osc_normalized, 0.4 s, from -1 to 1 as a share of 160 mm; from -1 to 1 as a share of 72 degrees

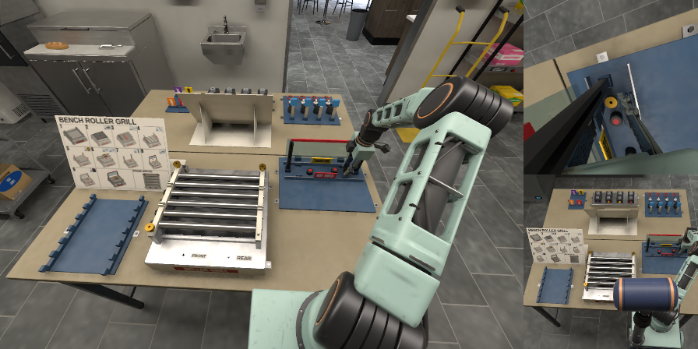R 629 -205 34, 14 1 -99, -99 0 -14, 31. Base. Head 3 50. Camera -3 139 716, 64 3 -76, 5 -100 0

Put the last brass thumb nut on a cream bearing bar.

[-0.001, 0.000, 0.000, 0.000, 0.000, 0.000, 0.78, 0.000, 0.000, 0.000, 0.000, 0.000]
